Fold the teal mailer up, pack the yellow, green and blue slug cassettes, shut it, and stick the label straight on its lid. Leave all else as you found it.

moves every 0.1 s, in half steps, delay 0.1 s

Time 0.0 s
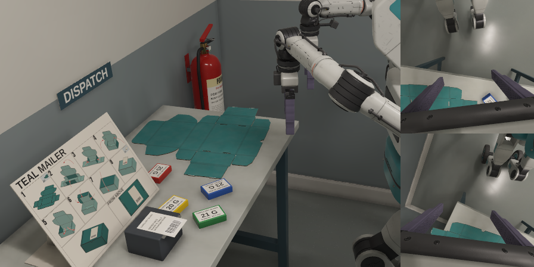C528 R587679675500600500487500401128e657625699 L556678594500600500488500401128e582624525

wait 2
L494500500501500503500
L485502501502502507500
L474504502503502511500
L465504503505504516500
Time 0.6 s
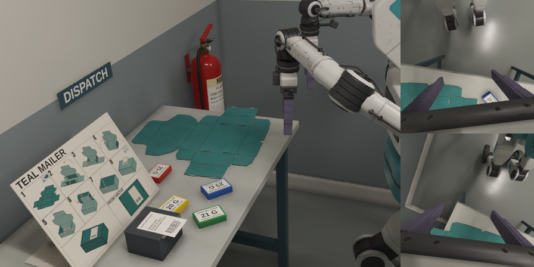C528 R587679675500600500487500401128e657625699 L553679594496600501487501401128e582624524

L457504503506506521500
L448500504506506525500
L439496507509508530500
L432492509510512535500e494506475
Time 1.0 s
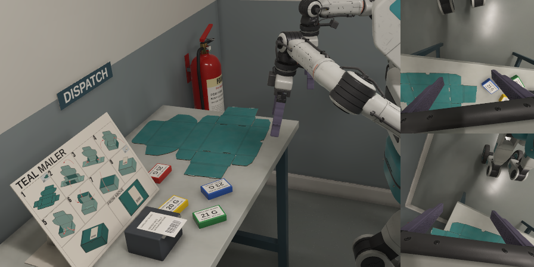C528 R587679675500600500487500401128e657625699 L543679595480598506482503402128e582624521

L427486510508516539500e492508472
L426476514510518541500e495506471
L428464521510522545500e498504468
L432456526511526550500e499506464
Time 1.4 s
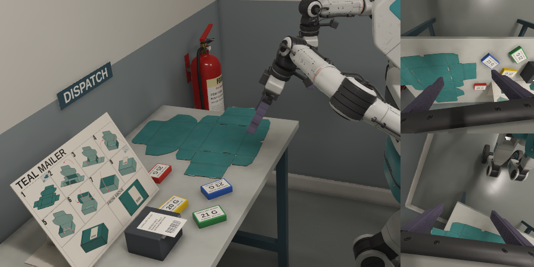C528 R587679675500600500487500401128e657624699 L527675598453587517469502405128e580625516

L440446529510532554500e498506461
L453434533509536556500e499508458
L470424541509540558500
L491420547506544559500
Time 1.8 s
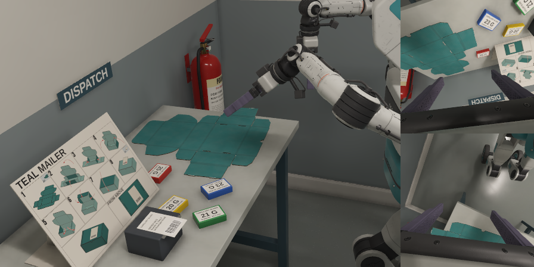C528 R587679675500600500487500401128e657625699 L515662605430560538447491416128e580627508

L515418549504548560500
L540418551502552564500
L564418548499556567500e505514451
L583410542495560574500e509512448
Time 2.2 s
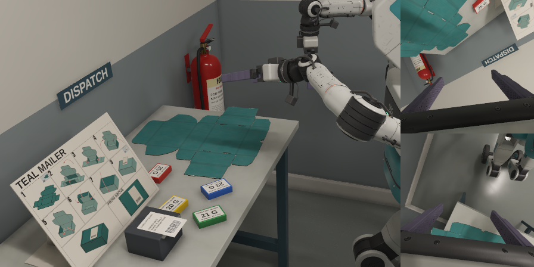C528 R587679675500600500487500401128e657625699 L521644616430525566430463440128e580629498

L596402527492560584500e510516444
L604412511487558591500
L613434495484554594500
L619462482482550595500
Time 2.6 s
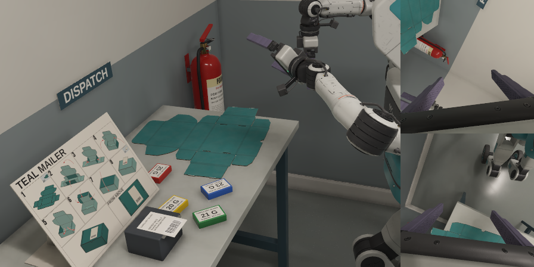C528 R587679675500600500487500401128e657625699 L543625621459496591450417474128e583632487

L621492470479548596500
L616522462477546596500
L604550452474542592500e519526454
L590572443471538589500e521526454
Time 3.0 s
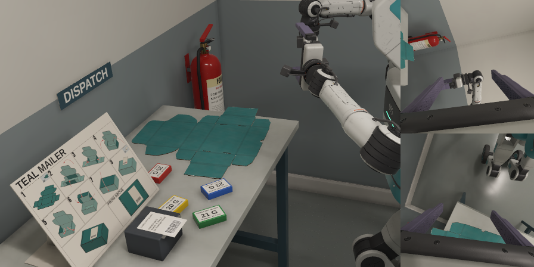C528 R587679675500600500487500401128e657625699 L569626614498498600515401498128e587637475

L572590435468536584500
L551602426468536580500
L532610420464534577500
L515610416462530570500e523520468
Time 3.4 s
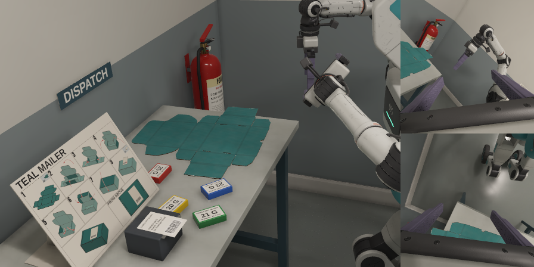C528 R587679675500600500487500401128e657625699 L583647598517527595572431507128e593642465

L501606412462526563500e522522471
L488600408460524557500e521520473
L480592407460522550500e520516477
L473580409462520544500e519514481
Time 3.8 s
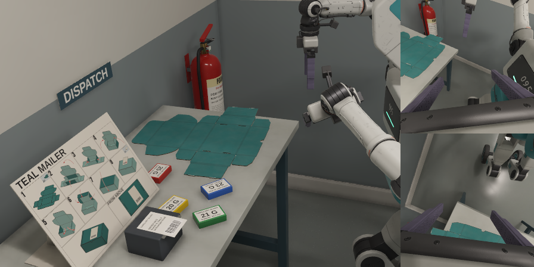C528 R587679675500600500487500401128e657625699 L583669579513560579596474504128e598647458

L472568413464518539500e518512483
L470556417466514533500e515510486
L472546424468510527500
L476538431472508520500
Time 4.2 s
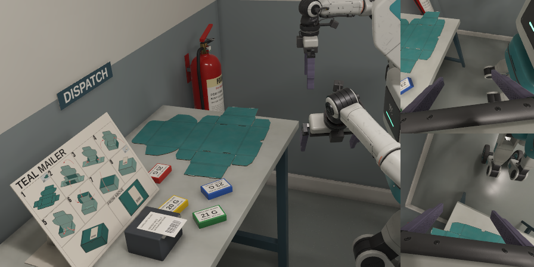C528 R587679675500600500487500401128e657625699 L577684560502580559600502495128e603650453

L481528441477506518500
L484520453481506513500
L488514467487504508500
L492510480490502505500
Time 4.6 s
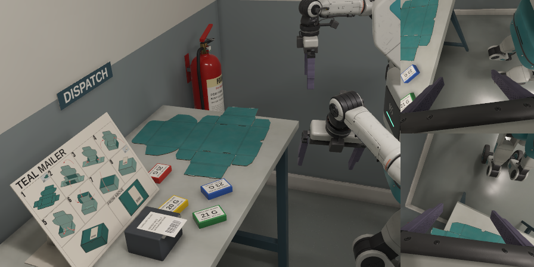C528 R587679675500600500487500401128e657624699 L573689548494589546599513489128e606652451

L499504491
hold
L500500500
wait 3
R501500503500502500500
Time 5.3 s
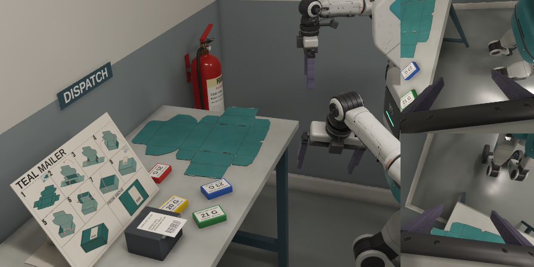C528 R587679675500600500487500401128e657624699 L572690546493590543598514488128e606652451

R503500505499506502500
R504500508497510503500
R507502511497514503500e518508504
R508502513495518503500e524508504
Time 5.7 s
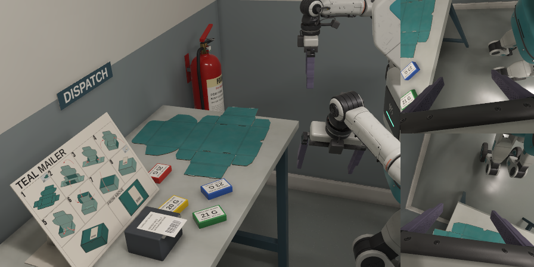C528 R588679676499600499482498402128e658626700 L572690546493590543598514488128e606652451

R510502514494522504500e525512508
R511504516492526506500e528518511
R511506516492528506500e530522512
R510508514490530505500e530526512
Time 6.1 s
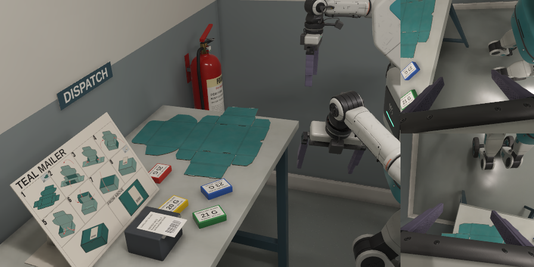C528 R590680680494600494465492407128e664629702 L572690546493590543598514488128e606652451

R511512512487532506500e532530512
R510514509485534506500e532534512
R508514507484534505500e527538513
R504518501482534505500e525542514
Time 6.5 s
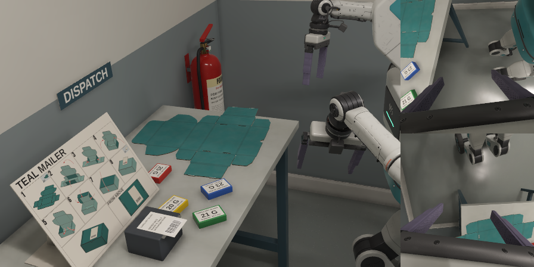C528 R592683682487598486443481420128e671635705 L572690546493590543598514488128e606652451

R502520494480534504500e520546515
R499520489477532501500e514550515
R494520481477532501500e508550513
R490520473477530499500e502550513
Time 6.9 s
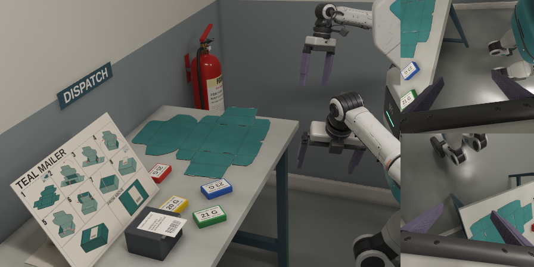C528 R592687680480594474426468441128e676646708 L572690546493590543598514488128e606652451

R488518467476528496500e493552515
R483516461474526496500e489552513
R479514453476522496500e479550512
R479510447477520494500e471544512
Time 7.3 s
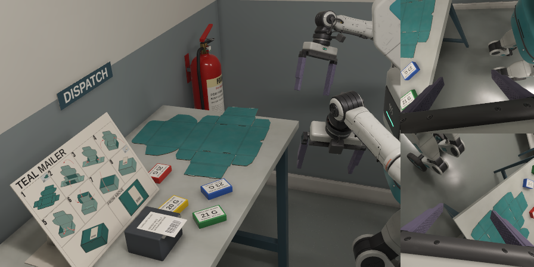C528 R589691673475589462415461465128e675657711 L572690546493590543598514488128e606652451

R479506443480518491500e465536510
R478504438482514492500e459528510
R479502436482514490500
R483496437485512489500e456520505
